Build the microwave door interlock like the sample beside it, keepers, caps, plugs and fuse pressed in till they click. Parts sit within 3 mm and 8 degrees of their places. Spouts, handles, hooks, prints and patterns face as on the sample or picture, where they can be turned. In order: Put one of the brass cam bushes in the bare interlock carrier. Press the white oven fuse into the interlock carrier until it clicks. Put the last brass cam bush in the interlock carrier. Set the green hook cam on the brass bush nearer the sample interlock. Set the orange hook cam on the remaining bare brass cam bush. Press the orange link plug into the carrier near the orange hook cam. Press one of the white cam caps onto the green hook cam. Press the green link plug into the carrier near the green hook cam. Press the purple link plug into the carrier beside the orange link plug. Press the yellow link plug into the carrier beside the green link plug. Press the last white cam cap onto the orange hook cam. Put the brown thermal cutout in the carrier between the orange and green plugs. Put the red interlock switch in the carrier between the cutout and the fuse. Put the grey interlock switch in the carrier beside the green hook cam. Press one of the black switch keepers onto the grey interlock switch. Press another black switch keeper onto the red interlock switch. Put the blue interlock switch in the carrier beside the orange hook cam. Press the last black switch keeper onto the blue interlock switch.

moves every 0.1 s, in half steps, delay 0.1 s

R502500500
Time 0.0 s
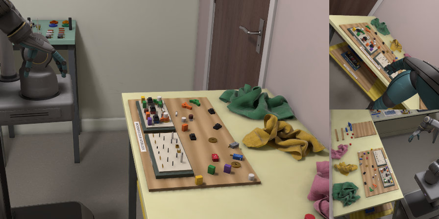C525 R424607525500600500597500523080t513490603i518589604m503590605e368562587

hold
Re515490507
hold
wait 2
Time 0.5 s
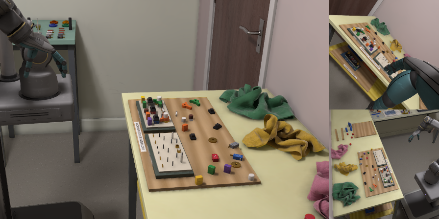C525 R425607525500600500597500523080t513490603i518589604m503590605e370561588

hold
B500497500
B498490500
R504500500 B496479500
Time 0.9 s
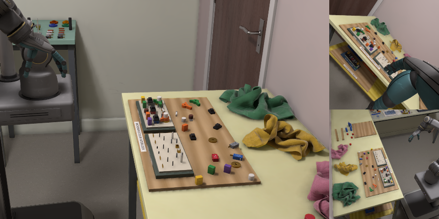C525 R425607524500600500597500523080t513490603i518589604m503590605e370561586

B494468500
B493458501
B492450501
B491443500
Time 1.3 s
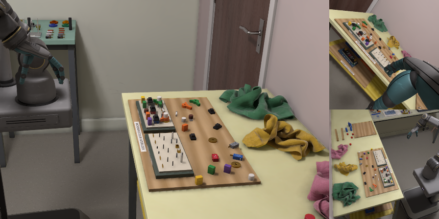C525 R426607507500600500597500523080t513490603i518589604m503590605e371561570

B490437500
B489434501
B488432501
B488432501
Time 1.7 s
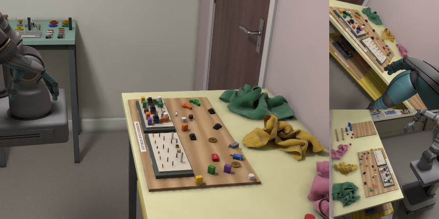C525 R428607479500600500597500523080t513490603i518589604m503590605e373561542

B489434501
B490438500
B490443500
B491449500
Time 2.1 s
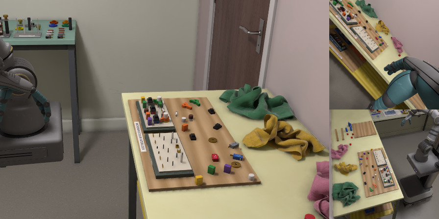C525 R430608452500600500597500524080t513490603i518589604m503590605e375561515

B493457501
B495467501
B496478500
B498489500
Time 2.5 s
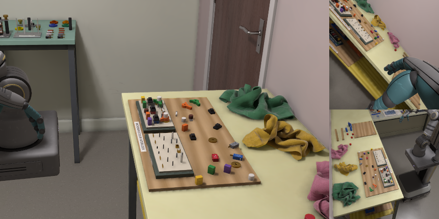C525 R431608437500600500597500524080t513490603i518589604m503590605e376561500

hold
hold
hold
hold
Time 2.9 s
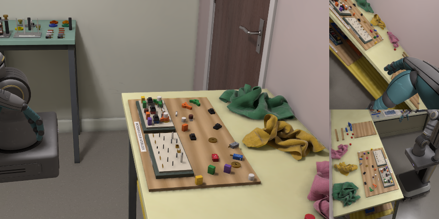C525 R431607437500600500597500524080t513490603i518589604m503590605e376561499

hold
hold
B501499500
B509496500
B519492500
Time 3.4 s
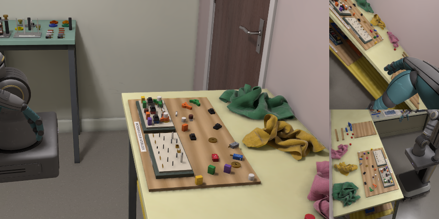C525 R431607436500600500597500524080t513490603i518589604m503590605e377561499

B523490500
B516492500
hold
hold
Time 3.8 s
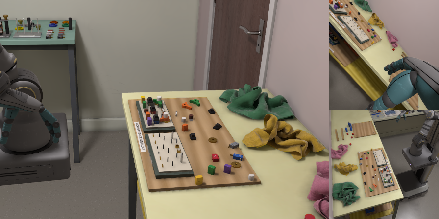C525 R441608435500600500597500524080t513490603i518589604m503590605e385561497

hold
hold
hold
hold
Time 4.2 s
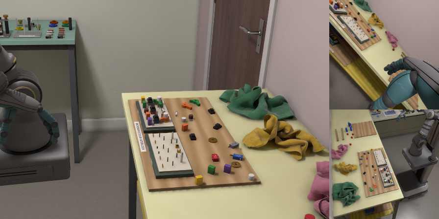C525 R439607435500600500597500524080t513490603i518589604m503590605e384561497

hold
Rm500499500
Ri498500500m500484499
Ri496500500m500463488
Ri496500500m501453468
Ri497500500m502465463
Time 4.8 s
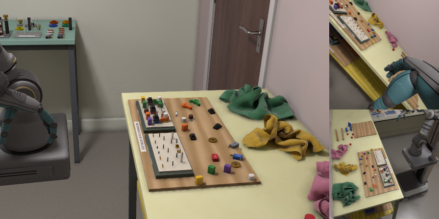C525 R439607435500600500597500524073t513490603i515589604m503562599e384561497

hold
hold
Rm500499494
Rm500500496
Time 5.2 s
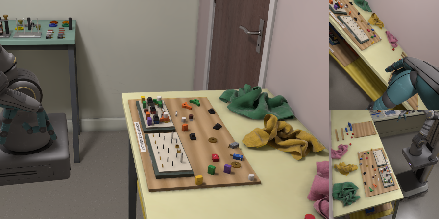C525 R439607435500600500597500524060t513490603i513589604m505536566e384561497

R513504509500502500500t500506501i500495501m500500497
R532508519500504500500t500509500i500490498
R558516534500506500500t500512495i500487493
R579522548500506500500t500513488i500487486
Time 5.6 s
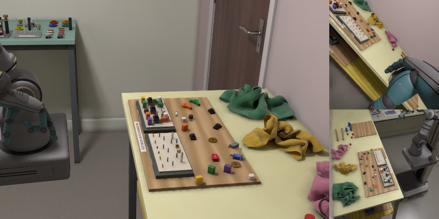C525 R442608437500600500597500522049t513497604i513580604m505536563e386559499

R594528559500506500500t500511487i500489489
R603530564500506500500t500511491i500491494
R607532566500508500500t500504499i500497500m500500499
R607532568500508500500t501514497i502487496m500500498
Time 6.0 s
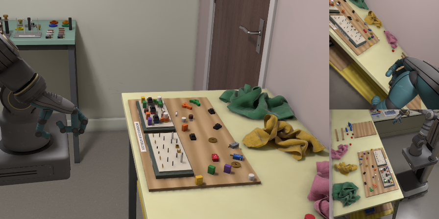C525 R459613447500600500598500519027t513512591i513566592m505536563e390557503

R607532568500508500500t500503499i500497499m500501500
R607532568500506498500t501512496i502490496m500500499
R609532567500506498500t500497500i499505502m500500501
R609532567500506498500t500496500
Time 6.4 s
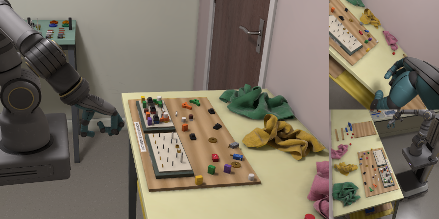C525 R478619459500600500599500514013t514521590i515557589m505537562e398554505

R609532567500508500500
R609532565500508500500
R607532566500508498500
R607530568500506498500
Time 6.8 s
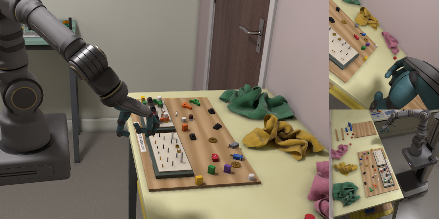C525 R497625470499600500600501509022t513516590i513563592m505537562e414553510

R607530566500506498500
R609530565500506498500
R609532565500508498500
R609532565500508498500
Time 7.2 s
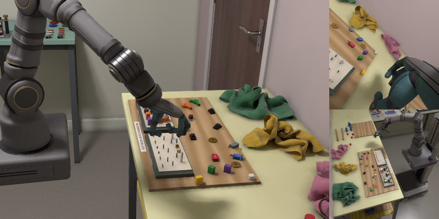C525 R515630482500600500600500505022t514515590i513563592m505537562e432556521

R609532567500506498500
R609532567500506498500
R607532568500506498500
R607534566500506500500
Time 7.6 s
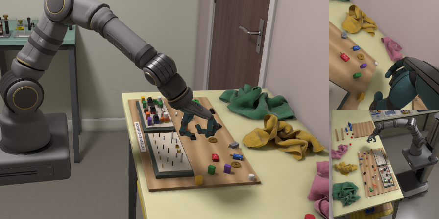C525 R534637494500600500600500501022t514515590i513563592m505537562e446564529

R603542564500506500500e574572537
R599554560500506498500e571578531
R584566552500508498500e561576524
R564574538502508498500e550570515
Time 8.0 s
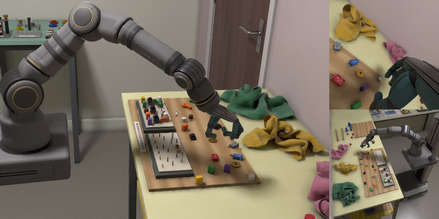C525 R552645505499600500600501497022t514515590i513563592m505537562e459578534

R541570524502506498500
R523560512500506498500
R511540505
R504522502500504498500
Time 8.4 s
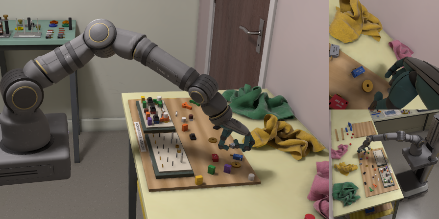C525 R559657510499600500600501493022t514515590i513563592m505537562e464586536

hold
hold
hold
hold
hold
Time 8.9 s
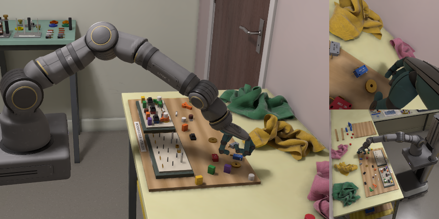C525 R560659510500600500600500491022t514515590i513563592m505537562e464586536

R500498498
hold
R500498498
R500498498
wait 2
R502514502
R507528505
R509540509
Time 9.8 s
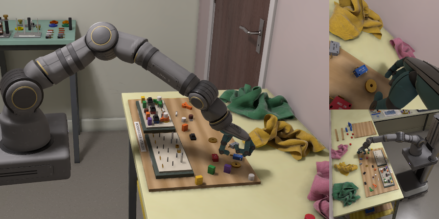C525 R560661510500600500600500491022t514515590i513563592m505537562e465587536

R507540509
R505532508
R502524502
R500518500
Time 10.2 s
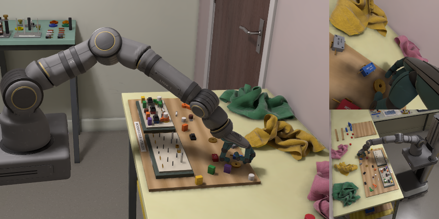C525 R561667511500600500600500491022t514515590i513563592m505537562e467590535

R500514500
R500510498
hold
hold
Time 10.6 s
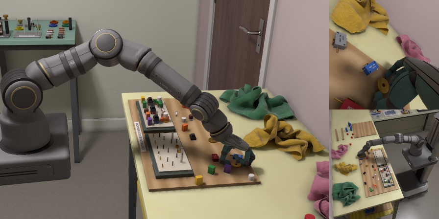C525 R561668511501600500600499491022t514515590i514563591m505537562e467591535

hold
Rt500504500i500496500
hold
Ri500495500
Rt501503500
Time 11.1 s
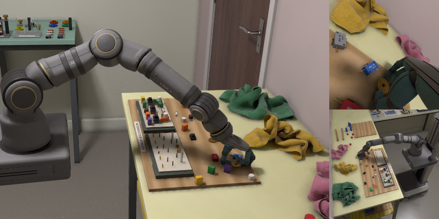C525 R561668511501600500600499491017t514518590i514561591m505537562e467591535

Ri500496500
R498504500t500503500i500496500
Ri500496501
Rt500503500i500496501
Rt500500499i500499500
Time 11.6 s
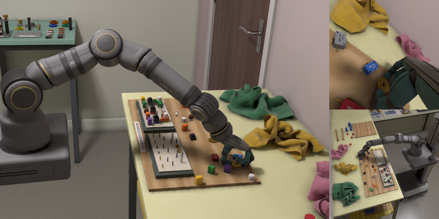C525 R561668511501600500600499491013t514521590i514558591m505537562e467591535

Rt500504498i501495498m500500498
Rt501508497i502491496m500500497
Rt501510497i502490496
Rt501510497i502489496m500500497
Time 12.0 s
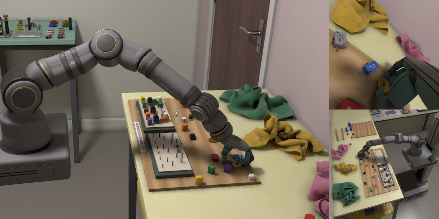C525 R561669511501600500600499491012t514522590i515557591m505537560e467591535

Ri502488496
Rm500500497
hold
hold
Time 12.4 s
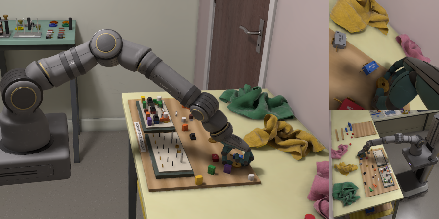C525 R561668511501600500600499491012t515522590i515557591m505537557e467591535

R498500500m500500498
R498494500
R500488500
R500478500t500511496m500501498
R500464500500502500500
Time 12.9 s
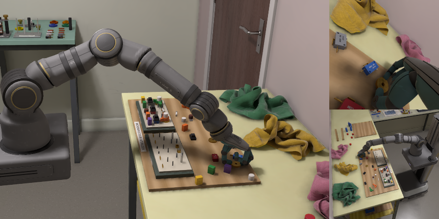C525 R561667511500600500600500491012t515522591i515556592m505537555e467590535

R496452498500506500500
R476436496500514500500
R451428493500524500500
R418438488500530500500e435438549
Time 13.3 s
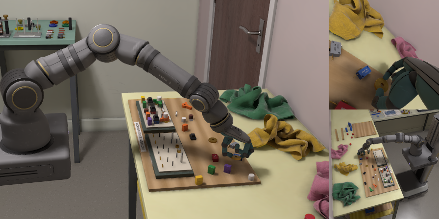C525 R559659511500600500599500486012t514522591i515556592m505538553e462584539

R392458485500532502500e423438550
R377480480500534502500
R373494481500534502500
R382506482500534502500
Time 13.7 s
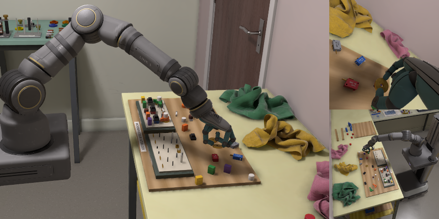C525 R540651508501600500594500467012t514522591i515556592m505538553e448573546

R396512484498532502500
R420522488498532502500
R447526491498530502500
R471520495500522502500
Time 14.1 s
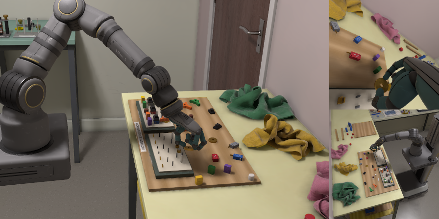C525 R523654506500600500586500449012t514522591i515556592m505538553e439571553

R490510497500512500500t502511495m500500499
hold
hold
hold
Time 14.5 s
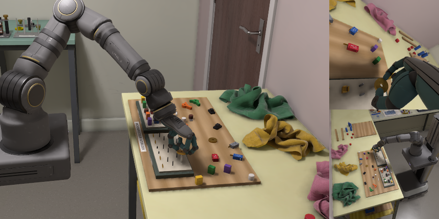C525 R521656506500600500582500443012t515522591i515556592m505538552e439573555

hold
hold
R500500498510500497500
R500500498521500492500
R500498496529500487500e498446424
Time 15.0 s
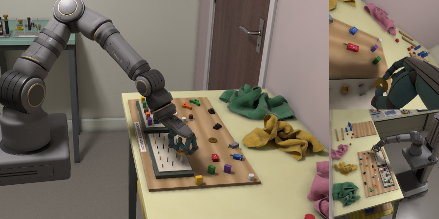C525 R521656506501600503582501443012t515522591i515556592m505538552e439570551

R502496496529502485500
hold
R502498498510500495500
hold
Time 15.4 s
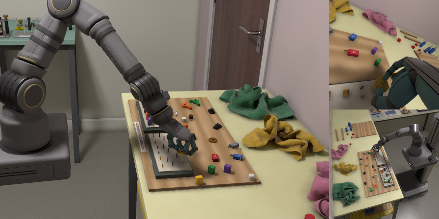C525 R521656506508598517582503442012t515522591i515556592m505538552e438564541

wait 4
R500500500
hold
hold
R500502500
R500506500
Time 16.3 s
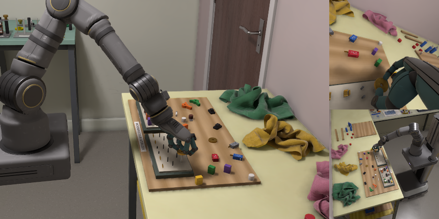C525 R521656506509598518582503443012t515522591i515556592m505538552e438563540

R500508500
R502508498
R502506498500500498500
R502508500
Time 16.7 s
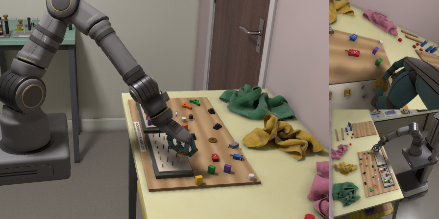C525 R521657506509598518582503443012t515522591i515556592m505538552e439563539

R500508500
R500508500
hold
hold
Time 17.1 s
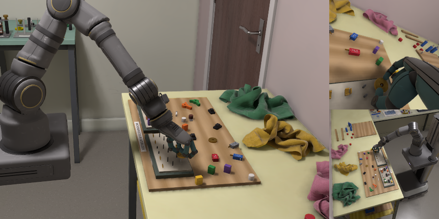C525 R521658506509598518582503443012t515522591i515556592m505538552e440563538

hold
R500504498
R500510500
R500512500
